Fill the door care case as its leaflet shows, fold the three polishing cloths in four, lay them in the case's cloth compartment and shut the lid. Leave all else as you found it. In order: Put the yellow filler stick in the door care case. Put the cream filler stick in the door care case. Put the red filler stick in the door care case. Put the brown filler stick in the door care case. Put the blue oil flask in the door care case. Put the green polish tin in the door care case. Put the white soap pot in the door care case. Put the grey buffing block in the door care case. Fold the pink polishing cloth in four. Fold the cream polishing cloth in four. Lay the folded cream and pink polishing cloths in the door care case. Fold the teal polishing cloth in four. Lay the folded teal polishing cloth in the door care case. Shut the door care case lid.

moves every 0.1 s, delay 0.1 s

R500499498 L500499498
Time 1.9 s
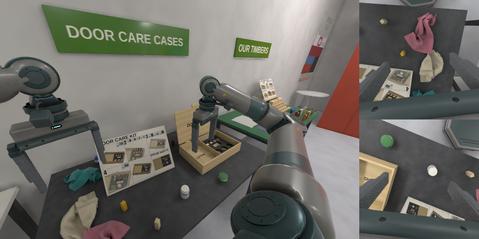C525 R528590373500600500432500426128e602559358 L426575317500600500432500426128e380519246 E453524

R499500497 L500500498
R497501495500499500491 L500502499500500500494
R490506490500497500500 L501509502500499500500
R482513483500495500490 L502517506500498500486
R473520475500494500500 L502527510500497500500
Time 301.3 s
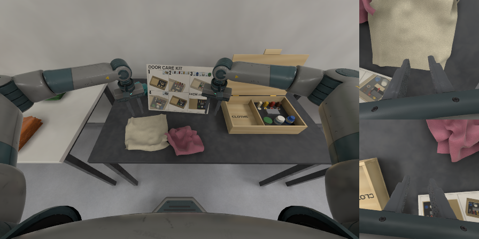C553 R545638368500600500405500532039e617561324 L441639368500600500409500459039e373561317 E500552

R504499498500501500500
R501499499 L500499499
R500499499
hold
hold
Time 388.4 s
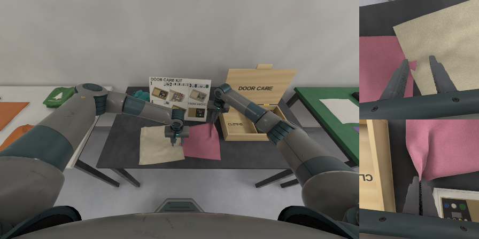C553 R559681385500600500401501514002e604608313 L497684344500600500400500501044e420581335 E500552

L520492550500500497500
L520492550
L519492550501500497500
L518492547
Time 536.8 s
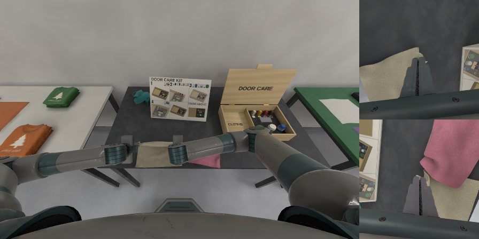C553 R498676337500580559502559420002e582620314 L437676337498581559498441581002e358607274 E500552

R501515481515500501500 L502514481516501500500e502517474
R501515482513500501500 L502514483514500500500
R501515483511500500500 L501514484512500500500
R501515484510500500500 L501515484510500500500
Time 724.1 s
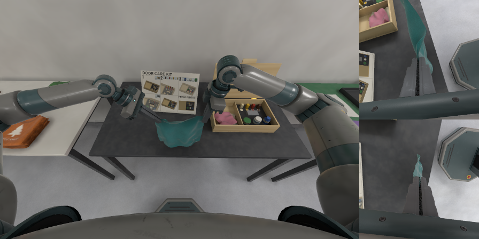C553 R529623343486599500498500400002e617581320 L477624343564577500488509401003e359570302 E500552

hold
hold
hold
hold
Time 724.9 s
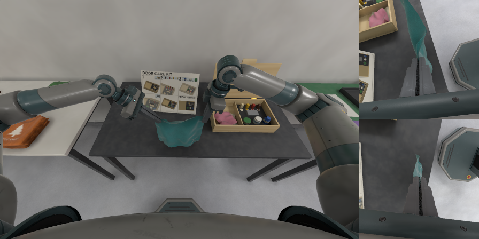C553 R529623343486599500498500400002e617581320 L477624343564577500488509401003e359570302 E500552

hold
hold
hold
hold
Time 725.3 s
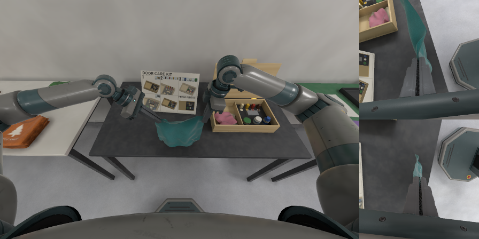C553 R529623343486599500498500400002e617581320 L477624343564577500488509401003e359570302 E500552

hold
R500499498 L500499498
R500500496 L500500496
R500501491500499499500 L500501491500499500500
R501502486 L500502486499499500500
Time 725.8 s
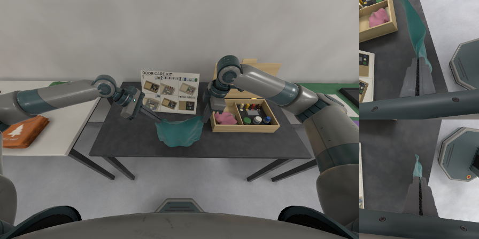C553 R529623342486599500498500400002e617581320 L476624343564577500488509401003e359570302 E500552

R501503481e503495499 L500503481499498500500
R501504477500500498500e504488501 L499504477498498500500
R502504474e504490500 L499504474498498500500
R502504473499500498500e502496500 L499505473498498500500
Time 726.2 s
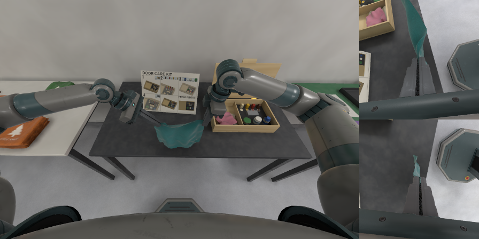C553 R529624337488599501499500400002e618580320 L476626338564577500490508401003e357570299 E500552

R502505473499499498500 L499505473498498500500
R501506474499499498500 L500506474498498500500
R501508477 L499508477498499500500
R501511480499500499500 L499511479497499500500
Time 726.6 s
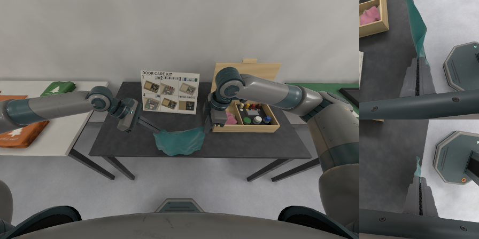C553 R530626329490600500499500400002e618579320 L476628329564577500493506400003e355571296 E500552

R501515483498500499500 L500515483
R501517486 L500518486498499500500
R501519488498500500500 L500519488498500500500
R502520489498500500500 L499520489497500500500
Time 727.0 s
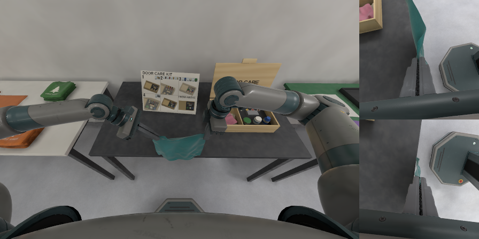C553 R530631323491600499499499400002e618582319 L475632323564577498494503400003e354574293 E500552

R502520489497500500500 L499520490
R502521490 L500521490498500500500
R501520490498500500500 L500521490498500500500e501508498
R501520490498500500500 L500520490498500500500e501507498
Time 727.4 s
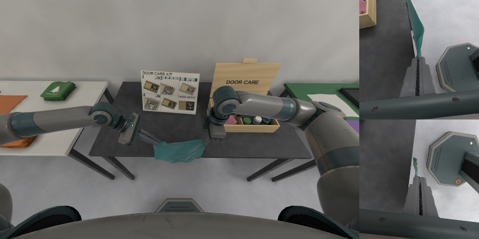C553 R530638320492600496499496400002e619587316 L475640320564577496494500400003e353577292 E500552

R501518491 L499517491
R501515492498500500500 L500515492498500500500
R501510494 L500510494
R501505496 L500506496
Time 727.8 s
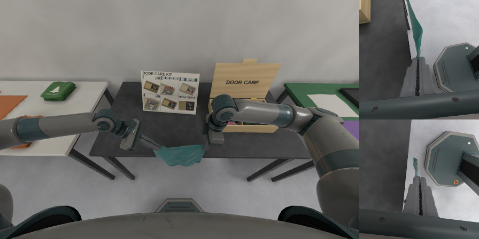C553 R531645317492599494499494400002e620591314 L475647317564576494493498400003e354580290 E500552

hold
hold
hold
hold
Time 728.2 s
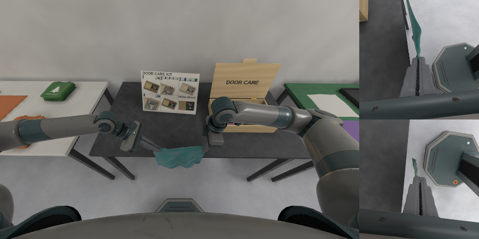C553 R531646316492599493499493400002e620592313 L475648317564576494493497400003e354581290 E500552

R500500499
hold
hold
hold
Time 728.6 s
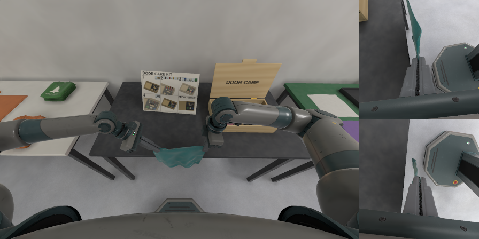C553 R531647316492599493499493400002e620592313 L475648317564576494493497400003e354581290 E500552

hold
hold
hold
hold
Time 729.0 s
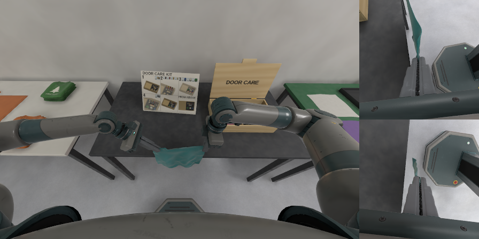C553 R531647316492599493499493400002e620592313 L475648317564576494493497400003e354581290 E500552

hold
hold
hold
hold
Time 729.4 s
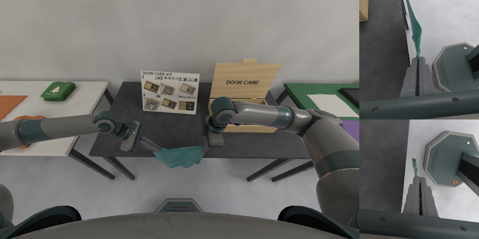C553 R531647316492599493499493400002e620592313 L475648317564576494493497400003e354581290 E500552

hold
hold
R501500500 L501500500
R501501503 L501501503
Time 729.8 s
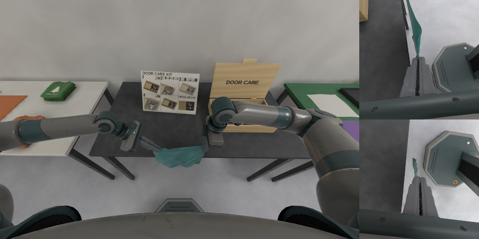C553 R531647316492599493499493400002e620592313 L475648317564576494493497400003e354581290 E500552

R501503510499500500500 L501503510499499500500
R501506517498500500500 L500506517498499500500
R500509523497500501500 L500508523
R500511526 L500510526497500501500
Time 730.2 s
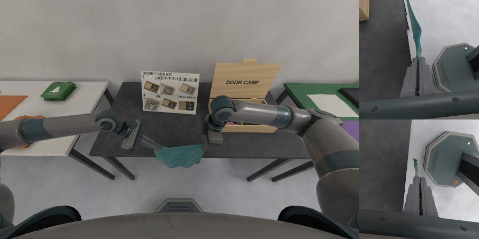C553 R531648319492599492499492400002e620592314 L475649320565576493494496400003e355581292 E500552

R501511528498500501500 L500510528497500501500
R501511528498500500500 L501510528497500501500
R501511528497500500500 L500510528498500500500
R501511528 L500510528498500500500
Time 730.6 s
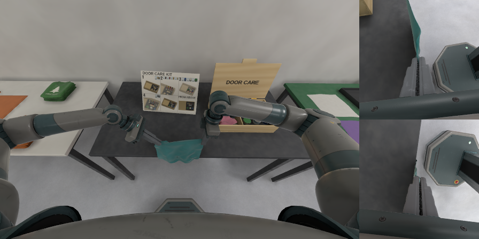C553 R531652328491599488499488401002e618592314 L475653329564576490494492400003e358583296 E500552

R501510528498500500500 L500510527498499500500e514504515
R501509528498500500500 L501510527498499500500
R501509528498500500500 L500509527498499500500
R501509528498500500500 L500509527498500500500
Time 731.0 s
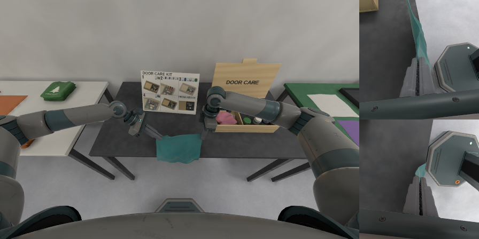C553 R531656338491598485499484401002e615593316 L475657339564576488494490401003e363585300 E500552

R501509528498500500500 L500509527498500501500
R501509528 L501509527498500501500
R501509528499500500500 L500508527498500501500
R501508528499500500500 L501508527498499500500
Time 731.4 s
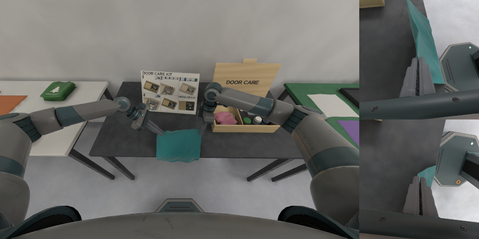C553 R531659348491598481499481402002e611593318 L474660348564576486494487401003e368587305 E500552

R501507527499500500500 L500507527498499500500
R501505527499500500500 L500506526
R500504526 L500503526
R501502526 L500502526
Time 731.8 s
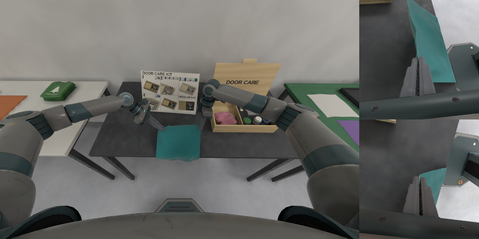C553 R531662358491597480499479402002e606593321 L475663358564575484494484401003e374589309 E500552

R501501526 L501501525
R501501526 L501501525
R501501526 L501501525e521500516
R500501526 L500500526
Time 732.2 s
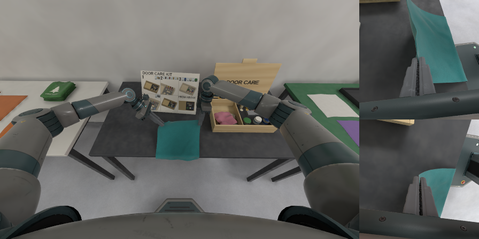C553 R531663367491597479500479402002e601592324 L475664367564575484494484401003e380591313 E500552

R501501526 L500500525
R501501525 L500501525
R501500524 L501500523
R500500521 L501500521
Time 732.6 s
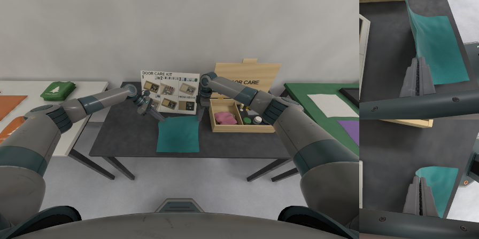C553 R531664376491597479499479402002e595591327 L475665376564575484494484401003e386590317 E500552

R501500516 L501500515
R501500509 L500500509
R501499504
hold
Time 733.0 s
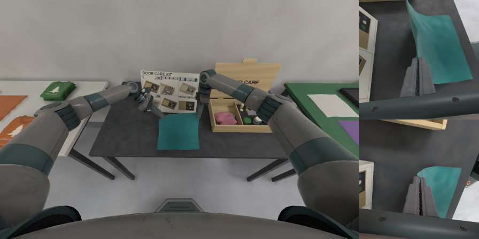C553 R531664382491597479499479402002e590589329 L475665381564575484494484401003e391591320 E500552

hold
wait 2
R500499497501500500500 L500499498501500500500
R500499495503500500500 L500499496503501500500
R501500491507500500500e515501495 L500500492507501500500
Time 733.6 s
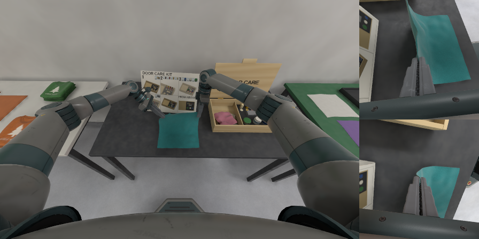C553 R531664383491598480499480402002e590589329 L475665382564575485494484401003e391591320 E500552

R501500487511500500500 L500500489511500500500
R500500484514500500500 L500500485514500500500
R500500482516500500500 L499499484516500500500
R500500481517500500500 L499500483517501500500
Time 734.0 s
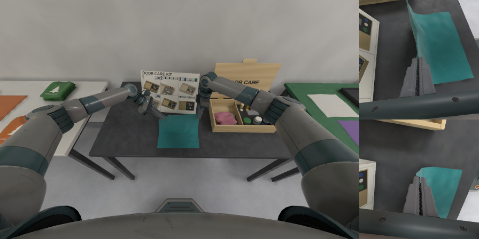C553 R531664380492599491499491400002e598590326 L475665379564576493494495400003e385591316 E500552

R500501481517500500500 L500500483517501500500e475499481
R499503480517500501500 L500502483517500500500e476497482
R499504480517500501500 L500503482517500500500e478499482
R499506479517500500500 L499505481517500501500
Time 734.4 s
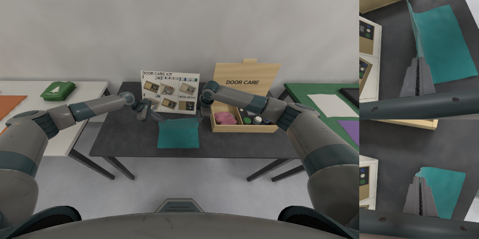C553 R531665374492599511499511401002e608593320 L474666374564577508493515401003e375590309 E500552

R499507479517500500500 L499506480517500501500
R499507479517500500500 L499507480517500501500
R498508480517500500500 L500507480517500501500
R498510480516500500500 L500508481517500501500
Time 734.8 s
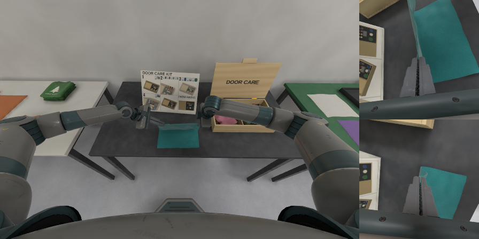C553 R531667367492595531499531405002e615598314 L474668368562575523493535407003e368591303 E500552

R499511481516500500500 L500509481516499501500
R499513481516500500500 L500511481516499501500
R498514481516500500500 L500512482516499501500
R498515481515500500500 L500513483516499501500
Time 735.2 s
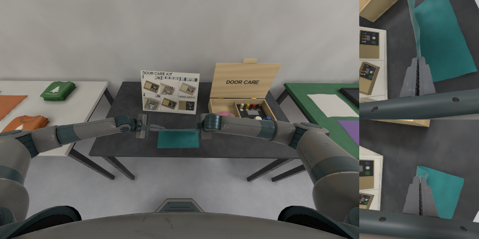C553 R530671361492587548499548412002e617605307 L474672362561570537493552415003e364598293 E500552

R498515482515500500500e501522479 L499514483515499501500
R499515484514500500500 L499514484514499501500
R499515485514500500500 L500513485513499501500
R500515486512500500500 L500514487512498501500e508536461
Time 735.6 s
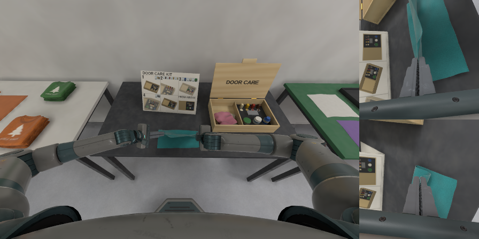C553 R530677356492578563499563422002e618613300 L473677357560563549493566425003e364610281 E500552

R500515488511500500500 L500514489511498501500e509534462
R500515489510500500500 L500515489510498501500
R500515490509499500500 L500514490510498501500
R500515490509500500500 L500513491509499501500
